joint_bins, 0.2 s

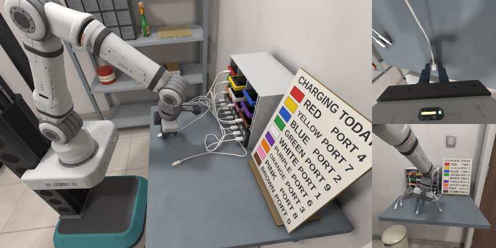R joints 12 16 110 11 73 150, 455 -45 22, -27 25 -93, 18 -94 -30, 19. Torso joints 321. Camera 559 -555 508, -3 75 -66, 100 0 -5

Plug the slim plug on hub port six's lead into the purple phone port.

128 128 129 129 127 127 44 128
